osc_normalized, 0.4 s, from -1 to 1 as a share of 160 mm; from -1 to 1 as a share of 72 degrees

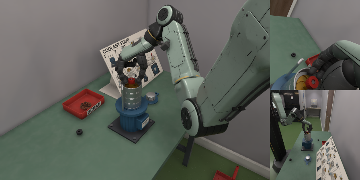R 515 -186 261, 0 0 -100, 83 56 0, 34, tips 20 29 149, 31 83 150, 8 83 150, -14 48 79. Camera 85 327 678, 51 -63 -58, -77 -63 1

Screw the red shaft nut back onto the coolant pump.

[0.010, -0.009, -0.019, 0.000, 0.000, 0.000, 0.62, -0.002, 0.042, 0.001, 0.000, -0.060, 0.000, 0.000, -0.033, 0.000, 0.000, 0.000, 0.000]
